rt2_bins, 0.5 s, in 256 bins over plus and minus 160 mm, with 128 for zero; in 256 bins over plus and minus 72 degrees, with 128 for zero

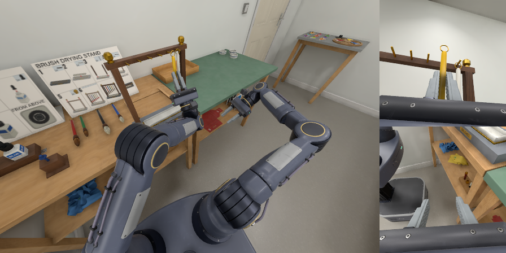R 422 -431 873, 4 80 -60, 100 -1 5, 50. L 535 -193 1125, 68 7 73, 9 -100 1, 11. Base. Camera 44 -36 1381, 60 -27 -75, -41 -91 0

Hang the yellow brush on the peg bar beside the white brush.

0 128 128 128 128 128 128 140 134 123 124 129 127 128 255 128 128 128
